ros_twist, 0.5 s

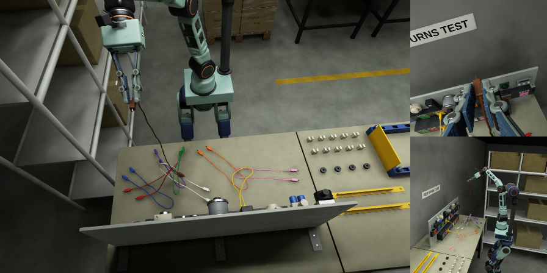R 550 -213 685, 80 1 -60, 2 -100 0, 13. Base. Camera 993 -42 1164, -53 2 -85, 9 100 -3

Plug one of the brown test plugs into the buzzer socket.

twist: {linear: {x: 0.001, y: -0.001, z: 0.002}, angular: {x: 0.00, y: 0.00, z: 0.00}}
gripper: {position: 0.000}
cmd_vel: {linear: {x: 0.000, y: 0.000}, angular: {z: 0.000}}
